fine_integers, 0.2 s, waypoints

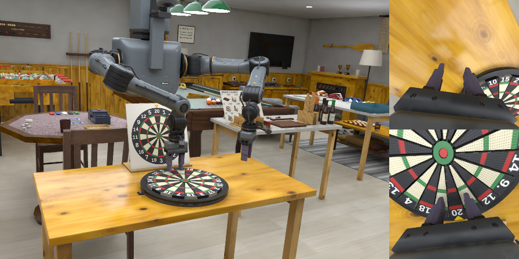R 371 6 56, 2 1 -100, -1 -100 -1, 46. L 468 317 112, 0 0 -100, 59 -81 0, 47. Base. Camera 1705 -656 586, -85 48 -23, 47 88 7
37103,605,5601,-31335,122,-372,4576,46823,31714,11154,-29825,-9786,-11,4670,0,0,0

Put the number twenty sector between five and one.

37704,-1194,8102,-31338,108,-361,4576,46829,31698,11152,-29825,-9787,-11,4670,12,5,2
